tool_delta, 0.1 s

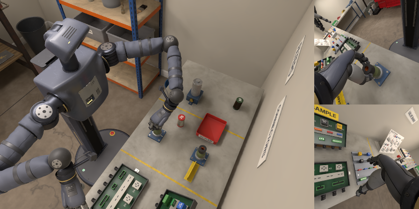R -276 904 195, 0 100 0, 35 0 -94, 96, tips 15 -12 123, 21 106 124, 4 106 125, -13 107 122, -28 104 102. L 3 1032 611, 0 100 0, 81 0 58, 31, tips 16 -24 124, 24 -70 125, 6 -70 125, -10 -43 56, -22 -42 51. Base. Camera 1141, 0 81 59, 100 0 0

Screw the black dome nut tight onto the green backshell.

R500500500 L500500500500500559485t500481495i499510498m500510497r500501500l501501500 B500500500
